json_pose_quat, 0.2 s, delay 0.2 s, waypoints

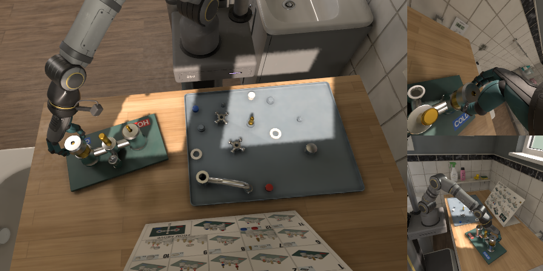R 451 -368 967, 0 0 -100, 70 -71 -1, 45, tips 13 10 104, 20 68 105, 5 68 105. Base. Camera 747 -16 1600, -42 0 -91, 7 100 -3
{"arm": {"position": [0.451, -0.368, 0.967], "rotation": [0.003, -0.924, -0.381, 0.001], "gripper": 0.045, "thumb": [0.013, 0.010, 0.104], "index": [0.020, 0.068, 0.105], "middle": [0.005, 0.068, 0.105]}, "base": [0.000, 0.000, 0.000]}

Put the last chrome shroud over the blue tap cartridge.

{"arm": {"position": [0.450, -0.368, 0.955], "gripper": 0.031, "thumb": [0.014, 0.032, 0.100], "index": [0.019, 0.058, 0.104], "middle": [0.005, 0.056, 0.103]}, "base": [0.001, 0.000, 0.000]}
